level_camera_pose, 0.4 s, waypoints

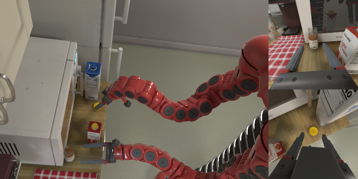R 4 1212 774, -35 91 21, 53 0 85, 59. L -51 1218 508, -97 26 0, 0 0 100, 62. Camera 1280, 11 81 58, 99 -14 0
R501803444465591521553500585059 L487805377403526500500500600062

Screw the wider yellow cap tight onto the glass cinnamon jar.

R497816447 L471809377403526500500500600062
